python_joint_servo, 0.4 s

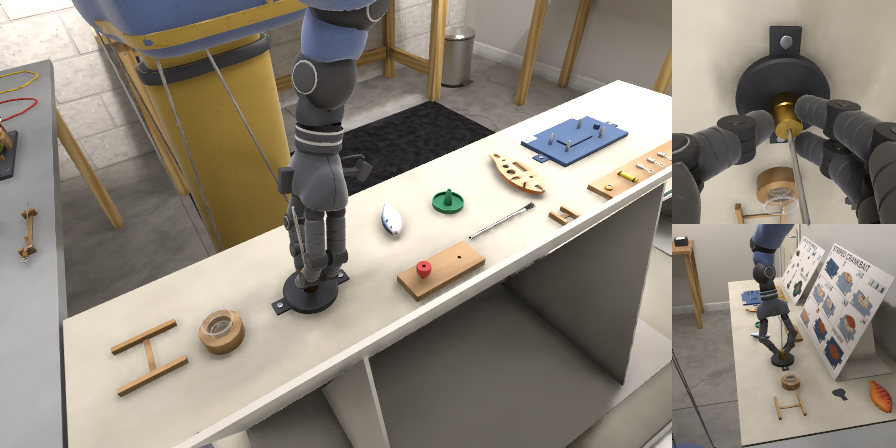R joints 101 11 -134 125 -68 -13 -155, 538 -136 52, 9 -31 -95, 99 -10 13, 15, tips 0 -19 177, 15 17 178, -15 19 178. Torso joints 840. Base. Camera 913 -293 484, -65 37 -66, 57 82 -10
arm.servo_j([1.762, 0.200, -2.347, 2.175, -1.180, -0.232, -2.698])
arm.gripper.move(0.015)
arm.move_thumb(0.000, -0.019, 0.177)
arm.move_index(0.015, 0.017, 0.178)
arm.move_middle(-0.015, 0.019, 0.178)
torso.move(0.840)
base.move(0.000, 0.000, 0.000)

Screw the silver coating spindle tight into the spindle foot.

arm.servo_j([1.738, 0.257, -2.288, 2.084, -1.199, -0.037, -2.302])
arm.gripper.move(0.000)
arm.move_thumb(0.000, -0.004, 0.170)
arm.move_index(0.015, 0.006, 0.174)
arm.move_middle(-0.015, 0.007, 0.174)
torso.move(0.839)
